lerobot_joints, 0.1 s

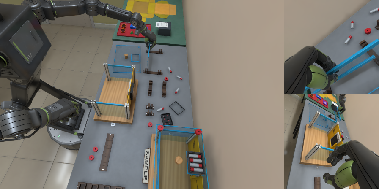R joints 75 85 -61 109 121 -72 -43, 393 -323 312, 3 8 -100, 42 90 9, 25, tips 15 27 124, 24 66 125, 6 67 125, -10 40 66, -21 39 60. L joints 79 38 -85 50 76 -48 15, 689 346 146, -2 0 -100, -100 1 2, 0, tips 15 -40 124, 25 -52 126, 5 -53 124, -10 -40 60, -21 -39 54. Torso joints 452. Base. Camera 701 -570 892, -3 55 -83, 100 9 3
{"right_j1.pos": 75.0, "right_j2.pos": 85.5, "right_j3.pos": -61.4, "right_j4.pos": 108.8, "right_j5.pos": 121.4, "right_j6.pos": -71.6, "right_j7.pos": -42.9, "right_grip.pos": 26, "right_thumb_x.pos": 15.1, "right_thumb_y.pos": 26.8, "right_thumb_z.pos": 124.5, "right_index_x.pos": 23.8, "right_index_y.pos": 66.2, "right_index_z.pos": 125.1, "right_middle_x.pos": 6.4, "right_middle_y.pos": 66.6, "right_middle_z.pos": 125.5, "right_ring_x.pos": -9.8, "right_ring_y.pos": 40.1, "right_ring_z.pos": 66.0, "right_little_x.pos": -21.0, "right_little_y.pos": 39.4, "right_little_z.pos": 59.7, "left_j1.pos": 79.1, "left_j2.pos": 38.4, "left_j3.pos": -85.4, "left_j4.pos": 50.0, "left_j5.pos": 75.8, "left_j6.pos": -47.7, "left_j7.pos": 15.1, "left_grip.pos": 0, "left_thumb_x.pos": 15.3, "left_thumb_y.pos": -39.7, "left_thumb_z.pos": 123.8, "left_index_x.pos": 24.6, "left_index_y.pos": -52.3, "left_index_z.pos": 125.6, "left_middle_x.pos": 5.3, "left_middle_y.pos": -52.7, "left_middle_z.pos": 124.5, "left_ring_x.pos": -9.5, "left_ring_y.pos": -39.6, "left_ring_z.pos": 60.0, "left_little_x.pos": -20.6, "left_little_y.pos": -38.9, "left_little_z.pos": 54.3, "t1.pos": 452.4, "forward.pos": 0.0, "left.pos": 0.0, "turn_left.pos": 0.0}

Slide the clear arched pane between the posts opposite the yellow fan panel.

{"right_j1.pos": 75.0, "right_j2.pos": 85.5, "right_j3.pos": -61.4, "right_j4.pos": 108.9, "right_j5.pos": 121.4, "right_j6.pos": -71.6, "right_j7.pos": -42.9, "right_grip.pos": 26, "right_thumb_x.pos": 15.2, "right_thumb_y.pos": 26.1, "right_thumb_z.pos": 124.4, "right_index_x.pos": 23.8, "right_index_y.pos": 66.3, "right_index_z.pos": 125.1, "right_middle_x.pos": 6.4, "right_middle_y.pos": 66.7, "right_middle_z.pos": 125.5, "right_ring_x.pos": -9.8, "right_ring_y.pos": 40.1, "right_ring_z.pos": 65.9, "right_little_x.pos": -20.7, "right_little_y.pos": 39.5, "right_little_z.pos": 59.8, "left_j1.pos": 79.6, "left_j2.pos": 38.8, "left_j3.pos": -85.3, "left_j4.pos": 50.9, "left_j5.pos": 75.7, "left_j6.pos": -48.3, "left_j7.pos": 15.4, "left_grip.pos": 0, "left_thumb_x.pos": 17.1, "left_thumb_y.pos": -59.3, "left_thumb_z.pos": 116.1, "left_index_x.pos": 21.6, "left_index_y.pos": -42.1, "left_index_z.pos": 121.5, "left_middle_x.pos": 5.1, "left_middle_y.pos": -45.0, "left_middle_z.pos": 120.7, "left_ring_x.pos": -9.6, "left_ring_y.pos": -40.6, "left_ring_z.pos": 57.8, "left_little_x.pos": -20.5, "left_little_y.pos": -38.9, "left_little_z.pos": 52.9, "t1.pos": 452.4, "forward.pos": 0.0, "left.pos": 0.0, "turn_left.pos": 0.0}
